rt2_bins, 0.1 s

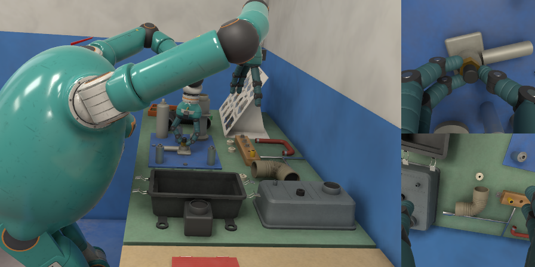R 494 -116 294, 0 0 -100, 0 100 0, 126, tips 0 -75 146, 12 74 147, -12 74 147. L 414 170 51, -7 0 -100, -86 50 6, 13, tips 0 19 144, 12 -14 145, -12 -8 145. Base. Camera -64 -1194 572, 35 88 -32, 94 -34 7

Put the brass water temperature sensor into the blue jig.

0 128 128 128 128 128 128 0 128 128 128 128 128 128 128 128 128 128 128 128 128 128 128 244 128 137 131 128 120 131 128 123 130 128 128 128
